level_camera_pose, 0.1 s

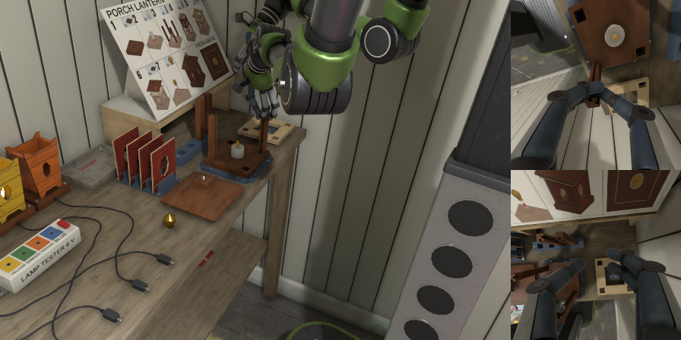R -13 439 1220, -38 91 18, 44 0 90, 32, tips 0 -25 145, 12 24 147, -12 24 147. L 50 519 1073, 18 98 9, -64 4 77, 3, tips 0 12 144, 12 3 142, -12 -19 147. Base. Camera 668, 3 55 84, 100 -6 0
R497610555462591518544500590032t500500500i500500500m500500500 L513630518518598509436504577003t500500500i500500500m500500500 B500500500

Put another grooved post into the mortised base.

L512629518518598509436504577010t500504500i500495501m500497500
